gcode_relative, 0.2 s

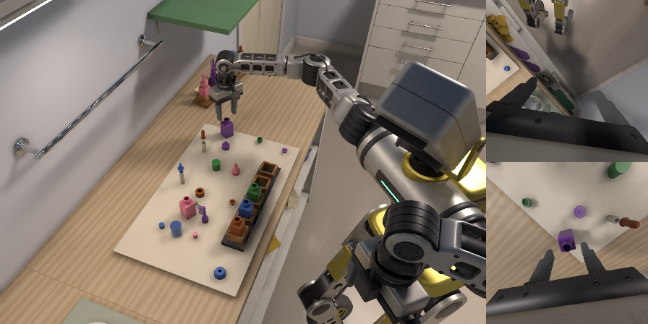R 268 -668 913, 0 0 -100, 96 29 0, 52. L 329 234 1204, 0 0 -100, 0 100 0, 110. Base. Camera 640 445 1837, -26 -66 -70, -94 35 1

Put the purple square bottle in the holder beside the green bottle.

T1 G91 G1 X-0.2 Y-0.1 Z-12.0
